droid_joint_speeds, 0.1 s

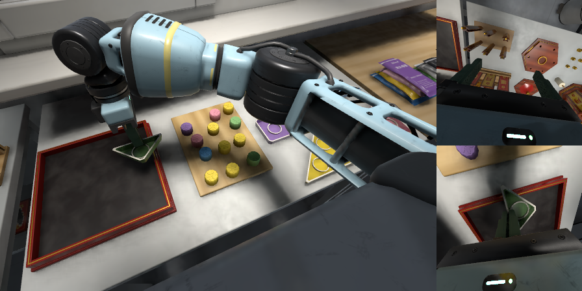R joints 115 -1 -77 63 85 -102 -26, 542 40 84, -17 -1 -99, -99 0 17, 2. L joints 35 113 12 89 114 -102 4, 405 561 307, 0 0 -100, 0 100 0, 110. Torso joints 306. Base. Head -23 55. Camera 212 -28 455, 53 -22 -82, -39 -92 0

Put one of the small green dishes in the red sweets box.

[0.00, 0.01, 0.00, 0.02, 0.00, 0.00, 0.01, 1.00, 0.02, -0.01, 0.00, 0.01, 0.00, -0.01, 0.00, 0.00, 0.000, 0.052, 0.158, 0.00, 0.00, 0.00]
